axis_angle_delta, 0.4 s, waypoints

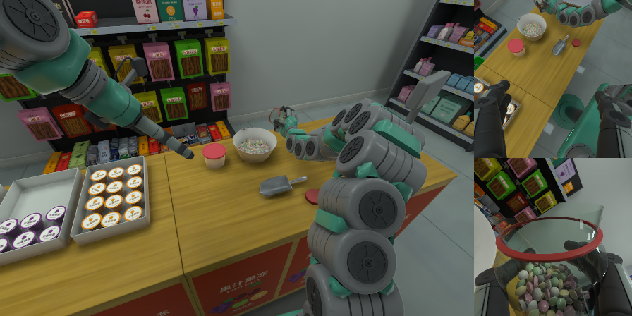R 860 -401 177, 100 -5 -5, 2 -48 88, 44, tips 0 -36 144, 12 24 144, -12 26 145. L 401 55 445, 27 -45 -85, -81 -59 5, 126, tips 0 75 145, 12 -74 147, -12 -74 147. Camera 32 -17 699, 73 -15 -66, -21 -98 0

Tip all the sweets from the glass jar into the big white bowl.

right position: 0.2 0.7 -0.2; rotation: -0.99 0.09 0.08 10.5; gripper: 2.9; thumb: 0.0 3.1 -0.9; index: 0.0 -1.7 -0.4; middle: 0.0 -2.3 -0.6
left position: 0.0 0.0 0.0
